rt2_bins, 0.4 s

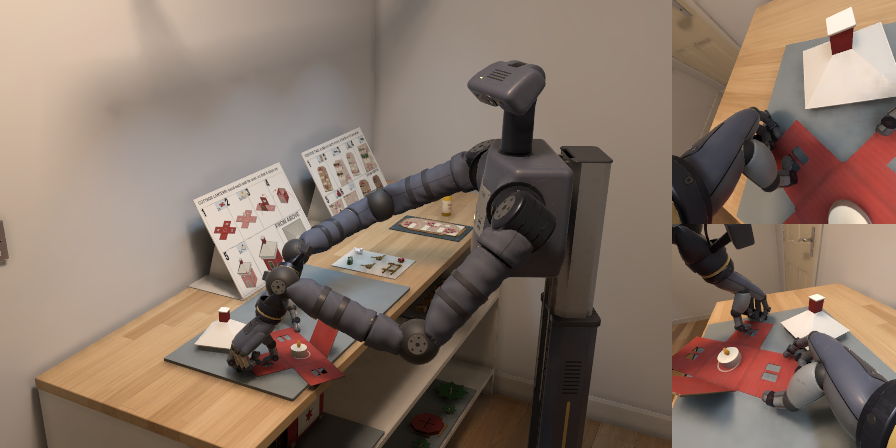R 597 80 23, -30 58 -76, 85 52 6, 42, tips 22 9 125, 16 88 126, 6 44 63, -10 42 56, -22 41 51. L 633 237 13, -20 -9 -98, -93 -28 22, 18, tips 17 -24 107, 17 -71 108, 6 -43 74, -10 -40 66, -21 -39 60. Camera 403 1693 903, 3 -94 -35, -100 -4 0

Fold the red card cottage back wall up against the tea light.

0 128 128 128 128 128 128 182 128 128 128 128 128 128 128 128 128 128 128 128 128 128 128 125 125 138 138 111 128 207 128 128 128 128 129 129 128 128 128 128 128 128 128 128 128
